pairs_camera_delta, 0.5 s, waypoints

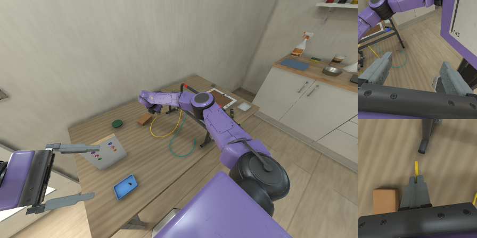R -144 -48 854, 17 33 93, 92 29 -27, 3. L -208 123 283, 83 10 54, 15 91 -40, 94. Camera 670, 0 -68 -73

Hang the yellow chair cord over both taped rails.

R: position x=+62 y=-91 z=-151 rotation rx=-0.3 ry=-0.2 rz=+11.2 grip=-3 | L: position x=+0 y=+0 z=+0
